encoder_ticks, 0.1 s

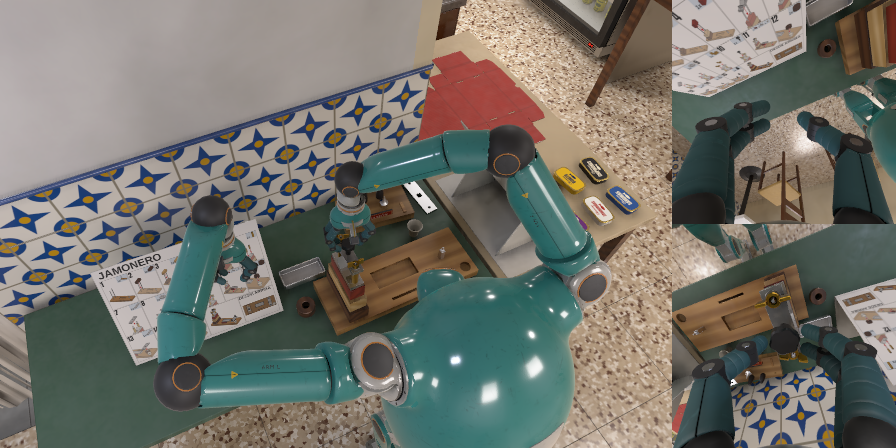R joints 157 15 -123 86 -17 60 164, 347 122 320, 1 1 -100, 26 97 2, 36, tips 0 -27 145, 12 27 147, -12 26 147. L joints 114 103 -89 111 -68 97 -86, 358 403 343, 0 0 -100, -47 -88 0, 30, tips 0 24 145, 12 -23 147, -12 -23 147. Torso joints 482. Base. Camera -244 409 1336, 53 -23 -82, -41 -91 -1
3831,2223,652,3032,1854,2727,3917,36,0,-27,145,12,27,147,-12,26,147,3347,3217,1036,3308,1278,3155,1068,30,0,24,145,12,-23,147,-12,-23,147,482,0,0,2048

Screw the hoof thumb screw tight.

3830,2223,652,3032,1853,2726,3916,40,0,-28,145,12,28,147,-12,27,147,3347,3217,1037,3309,1279,3155,1068,29,0,24,145,12,-23,147,-12,-22,147,482,0,0,2048
